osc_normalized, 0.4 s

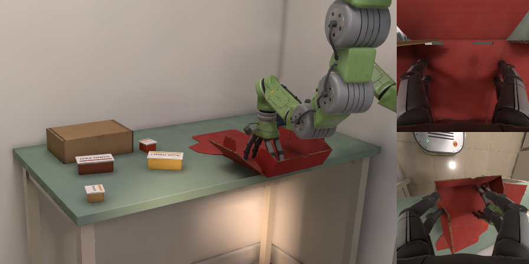R 421 -82 160, -1 38 -93, -1 93 38, 86, tips 19 -52 147, 18 51 146, -18 51 147, -18 -50 147. L 514 63 15, 0 0 -100, 100 -2 0, 126, tips 19 74 147, 18 -74 147, -18 -74 147, -18 74 146. Base. Camera -756 1196 634, 79 -54 -30, -55 -83 3

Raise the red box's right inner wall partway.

[-0.119, -0.031, 0.129, 0.000, 0.000, 0.000, 0.04, 0.000, 0.076, 0.000, 0.000, -0.091, 0.003, 0.000, -0.088, 0.001, 0.000, -0.015, -0.005, 0.000, 0.000, 0.000, 0.000, 0.000, 0.000, -0.86, 0.000, 0.000, 0.000, 0.000, 0.000, 0.000, 0.000, 0.000, 0.000, 0.000, 0.000, 0.000, 0.000, 0.000, 0.000]
